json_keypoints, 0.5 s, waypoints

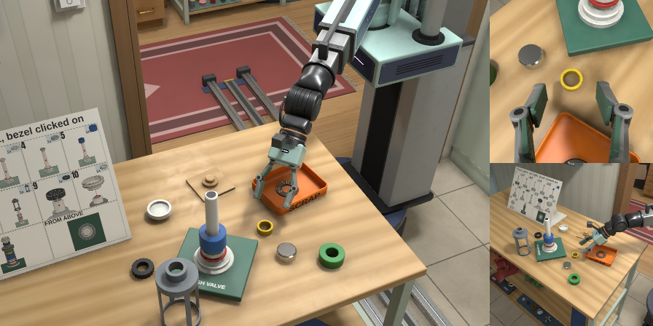R 575 466 67, 55 49 -67, 67 -75 0, 59. Camera 1029 1316 1021, -31 -68 -66, -91 41 1
{"arm": {"points": [508.2, 407.0, 147.7, 548.2, 495.8, 67.1, 601.0, 436.9, 67.3]}}

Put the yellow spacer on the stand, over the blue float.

{"arm": {"points": [534.2, 431.0, 102.8, 574.2, 519.8, 22.3, 626.9, 460.9, 22.4]}}
